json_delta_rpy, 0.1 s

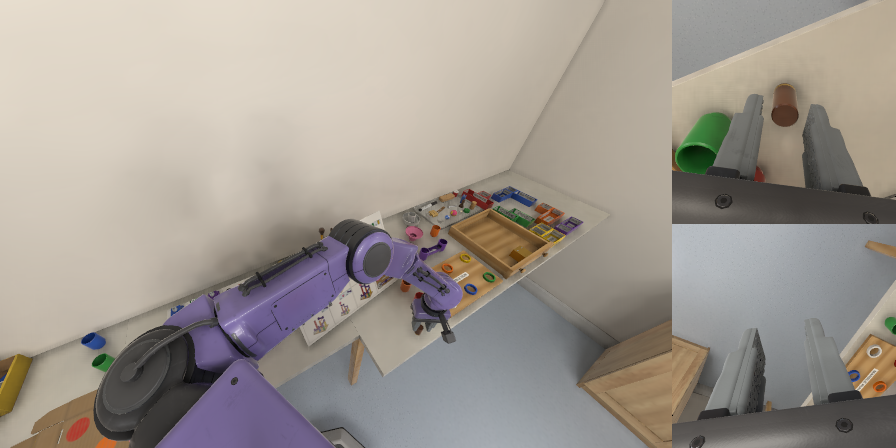R 417 -339 437, 0 1 -100, -18 98 1, 33. L 536 5 50, 0 0 -100, -53 85 0, 33. Base. Head 35 42. Camera 119 48 773, 61 43 -67, 57 -82 0

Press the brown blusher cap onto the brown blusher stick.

{"left": {"position": {"x": 0.2, "y": -0.6, "z": -4.6}}}
